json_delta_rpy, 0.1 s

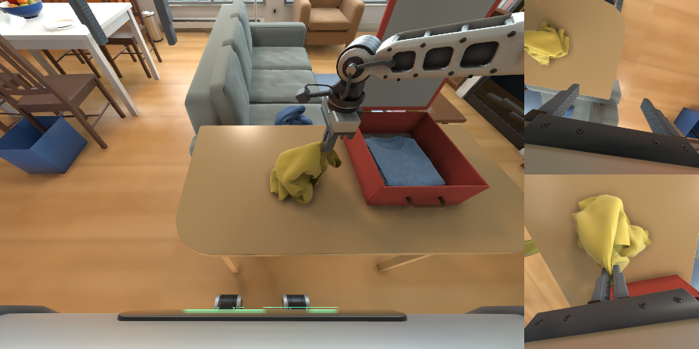R 465 -169 153, 0 0 -100, 100 2 0, 7. L 489 215 391, 0 0 -100, 0 100 0, 110. Base. Head 0 54. Camera 113 0 513, 58 0 -81, 0 -100 0

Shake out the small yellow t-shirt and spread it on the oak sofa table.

{"right": {"position": {"x": -3.1, "y": 5.6, "z": 17.9}, "rotation": {"roll": 0.0, "pitch": -0.1, "yaw": 1.3}}}
